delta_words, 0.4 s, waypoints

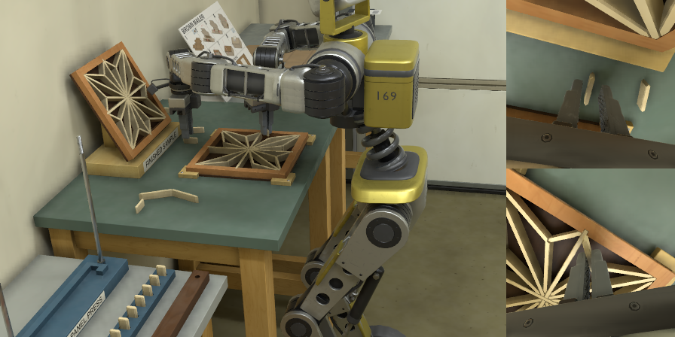R -13 771 1852, -6 99 11, 88 0 48, 5. L -233 780 1886, 0 100 0, 26 0 97, 22. Base. Camera 815, -3 43 90, 100 6 0

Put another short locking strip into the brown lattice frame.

R right 2 down 5 near 4 cw 1 close 5 L left 1 down 17 tipaway 0 B500500500
